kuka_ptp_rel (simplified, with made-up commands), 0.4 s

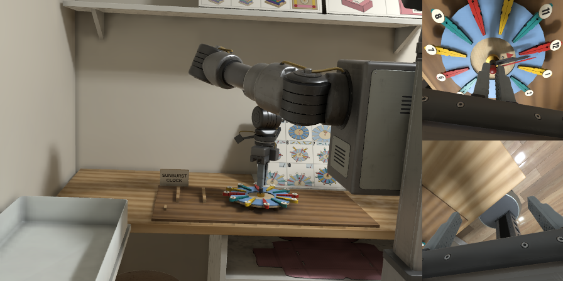R joints 134 43 -118 132 -71 26 -154, 403 -284 258, 0 0 -100, -50 -87 0, 110. L joints 101 34 -115 105 -70 4 39, 512 261 79, 0 1 -100, 86 -51 0, 11. Torso joints 708. Camera -963 526 488, 98 -6 -19, -6 -100 5

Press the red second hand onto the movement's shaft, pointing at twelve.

R: PTP_REL {A1 0.03, A2 0.00, A3 0.03, A4 0.07, A5 0.01, A6 0.01, A7 0.07}
L: PTP_REL {A1 -0.32, A2 -0.02, A3 -0.07, A4 -0.13, A5 0.19, A6 -0.28, A7 -0.10}
L: GRIP(7.3)
